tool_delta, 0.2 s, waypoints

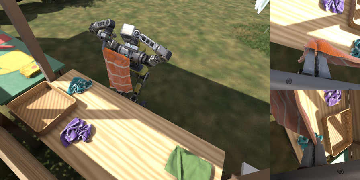R -235 665 1042, -30 82 -48, -44 -57 -70, 3. L -21 680 925, -30 82 -48, -88 -5 47, 5. Base. Camera 1936, 4 75 66, 100 -6 0

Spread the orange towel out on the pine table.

R500474520502501500501 L474497519500498500501 B500500500
